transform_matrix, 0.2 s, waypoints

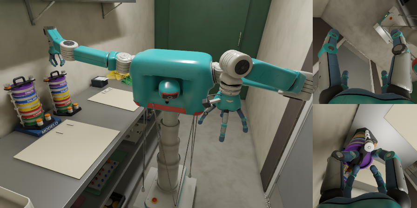R -4 -818 341, 2 1 -100, 27 96 1, 39, tips 0 -26 123, 26 0 123, 0 26 123, -26 0 123. L 407 278 340, 0 0 -100, 0 -100 0, 126, tips 0 73 123, 73 0 123, 0 -73 123, -73 0 123. Base. Camera 959 226 696, -83 -28 -47, -32 95 0
right matrix: -0.963 0.270 0.021 -0.004 0.271 0.963 0.009 -0.818 -0.018 0.015 -1.000 0.341; gripper: 0.039; thumb: 0.000 -0.026 0.123; index: 0.026 0.000 0.123; middle: 0.000 0.026 0.123; ring: -0.026 0.000 0.123
left matrix: 1.000 -0.001 -0.001 0.407 -0.001 -1.000 0.000 0.278 -0.001 0.000 -1.000 0.340; gripper: 0.126; thumb: 0.000 0.073 0.123; index: 0.073 0.000 0.123; middle: 0.000 -0.073 0.123; ring: -0.073 0.000 0.123
base: 0.000 0.000 0.000

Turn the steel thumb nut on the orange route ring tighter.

right matrix: -0.988 0.152 0.019 0.020 0.152 0.988 0.012 -0.818 -0.017 0.015 -1.000 0.342
left matrix: 1.000 -0.001 0.000 0.407 -0.001 -1.000 0.000 0.278 0.000 0.000 -1.000 0.340
base: 0.000 0.000 -0.001
